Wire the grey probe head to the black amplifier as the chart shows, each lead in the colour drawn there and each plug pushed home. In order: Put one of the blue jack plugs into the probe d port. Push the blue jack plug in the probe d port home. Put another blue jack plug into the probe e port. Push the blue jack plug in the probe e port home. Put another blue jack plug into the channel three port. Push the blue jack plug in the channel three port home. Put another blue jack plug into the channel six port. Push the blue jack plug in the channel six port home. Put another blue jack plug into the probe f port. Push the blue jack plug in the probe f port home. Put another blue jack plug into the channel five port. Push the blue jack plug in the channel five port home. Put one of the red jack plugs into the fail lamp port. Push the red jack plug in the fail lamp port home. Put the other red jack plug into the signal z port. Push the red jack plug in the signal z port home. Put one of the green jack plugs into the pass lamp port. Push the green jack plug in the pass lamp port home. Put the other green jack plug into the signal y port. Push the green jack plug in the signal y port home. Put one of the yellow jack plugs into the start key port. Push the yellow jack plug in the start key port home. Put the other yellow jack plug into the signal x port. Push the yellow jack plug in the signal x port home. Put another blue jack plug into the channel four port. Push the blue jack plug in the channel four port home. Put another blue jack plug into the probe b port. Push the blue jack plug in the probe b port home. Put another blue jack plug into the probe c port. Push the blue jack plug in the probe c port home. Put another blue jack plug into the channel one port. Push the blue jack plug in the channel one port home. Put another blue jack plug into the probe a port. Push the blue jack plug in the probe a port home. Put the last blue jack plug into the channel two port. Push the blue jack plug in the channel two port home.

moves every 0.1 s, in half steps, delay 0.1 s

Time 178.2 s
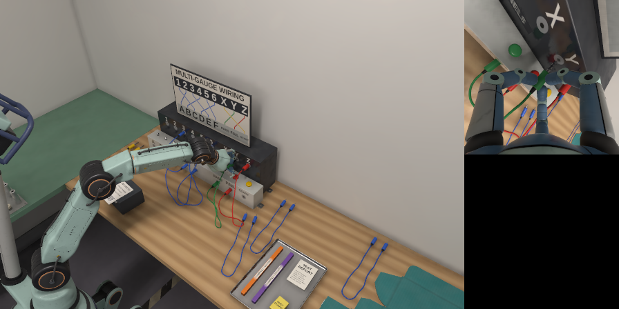C540 R493756538541577550591468475014t500484632i514507632m488508633e388706469

R506500507
R506498507
R506500507502500500500
R501502506509504494500
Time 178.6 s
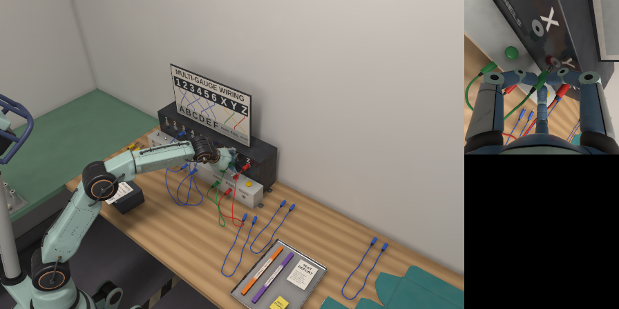C540 R494756540541576550591468475014t500484632i514507632m488508633e390708469

R496500503514510491500
R496496501511510492500
R500498502505506495500t500507496i495498496m507492494
R503498505505504495500t500506497i496499497m505493495
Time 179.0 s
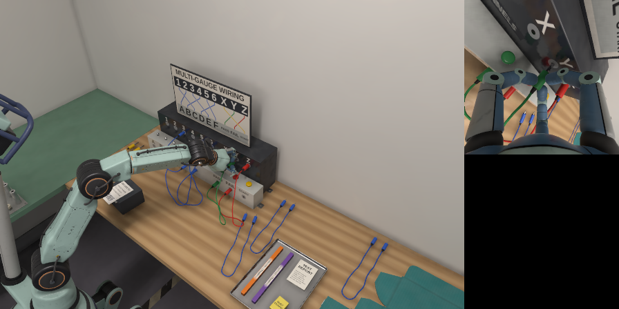C540 R494756540548570553588465467014t500484632i513507631m488508633e386704468

R504498507507504494500
R504498511509504494500t500506496m506492494
R506500511509506494500t500507495i498499498m507491493
R506498509t500508495i497498498m509491493
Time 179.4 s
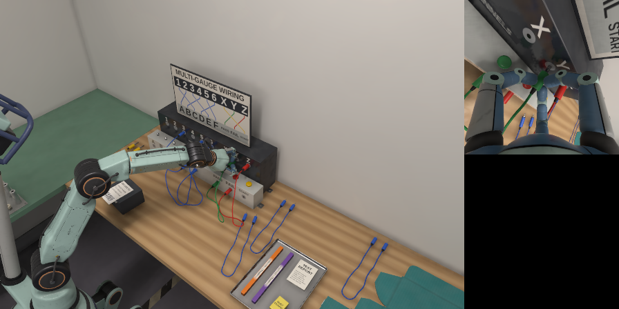C540 R495756542552565555585464462012t500484632i510506629m488508633e384703468

Rt500509494i496497497m509490491
Rt500510493i496497497m510489490
Rt500511493m511488490
hold
Ri498499499
R500500500m511488489
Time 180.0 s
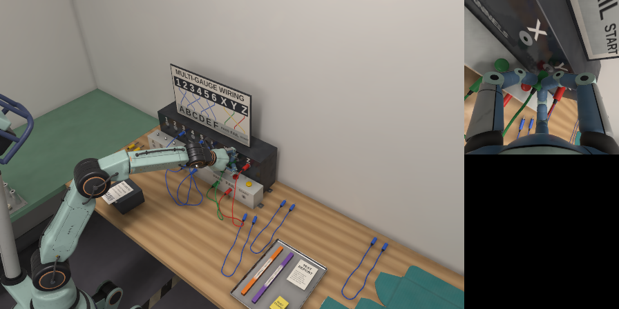C540 R495755543553564555585464461010t500484632i507504626m488508633e384703468

R498500498t500508495i499499500m509492493
Rt500503498m503496498
Rt500499500i501500500m499500500
Rt500496500i503502500m497501500
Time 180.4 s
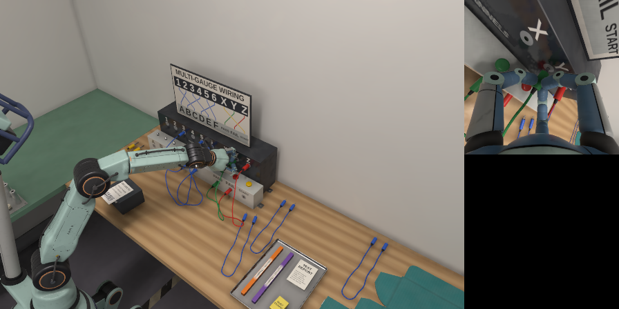C540 R494756542553564555585464461010t500484632i507504627m488509633e384703468

Rm497501500
hold
hold
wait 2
R494502493498494500500
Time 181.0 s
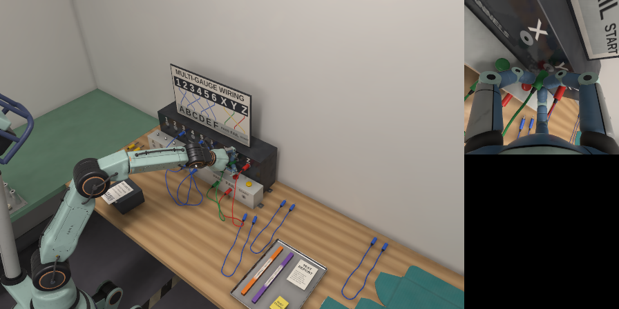C540 R494755542553564555585464461017t500480632i510506627m485510633e384703468

R489502486498490498500
R486504482498488498500
R487508484498488498500i503501502m499500499
R492506491500492498500i505502504
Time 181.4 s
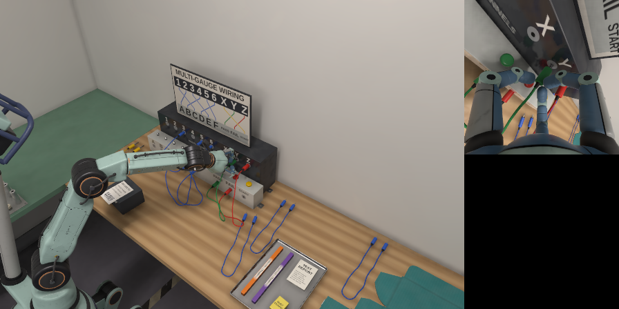C540 R492756540549565558587462468017t500480632i510506627m485510633e382701466

Ri505503504
R500500500i504502503m499500500
Rt500506500i498499502m503497500
hold
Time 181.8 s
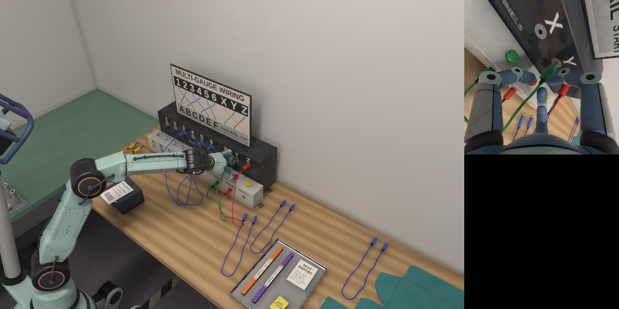C540 R491757539548564559587462470021t500480632i515509631m484510632e382701466

Ri497498501m504498500
Rt500504500i501501500m504498500
Rt500504500m504498500
Rt500504500m504498500
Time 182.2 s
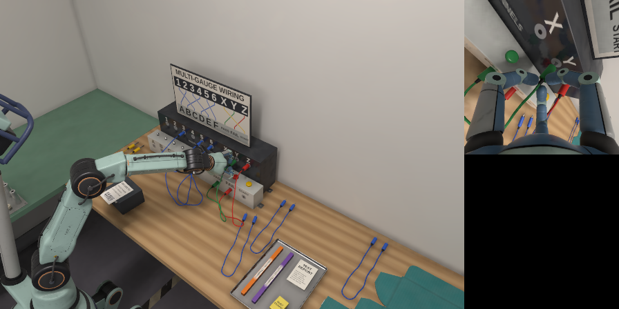C540 R491757539548564559587462470012t500487632i514508632m488507632e382701466

Rt500504500m504498500
Rt500502500m500500501
Rt500503498i495497498m504497497
Rt500506495i490494494m509494493
